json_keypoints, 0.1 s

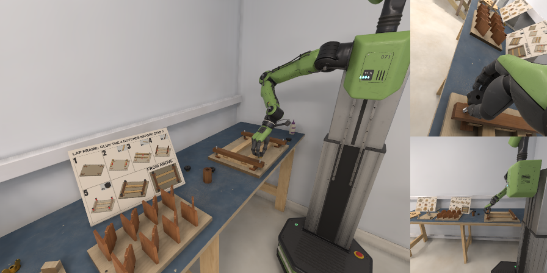R 295 -354 124, 1 0 -100, 97 -26 1, 30, tips 15 23 124, 24 68 125, 6 68 126, -10 44 55. Base. Camera 1120 -4 567, -70 -61 -37, -65 76 -3
{"arm": {"points": [292.9, -353.6, 243.8, 270.7, -347.3, 123.5, 318.5, -360.1, 124.1], "thumb": [15.4, 23.2, 124.3], "index": [24.0, 67.5, 124.9], "middle": [5.9, 67.9, 125.7], "ring": [-9.9, 43.5, 55.5]}, "base": [0.0, 0.0, 0.000]}

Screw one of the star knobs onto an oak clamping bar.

{"arm": {"points": [285.1, -354.2, 236.7, 267.5, -349.6, 116.8, 301.2, -359.0, 116.6], "thumb": [15.4, 35.2, 121.3], "index": [23.0, 63.5, 123.9], "middle": [5.9, 60.9, 122.6], "ring": [-9.9, 43.6, 55.5]}, "base": [0.1, 0.0, 0.000]}
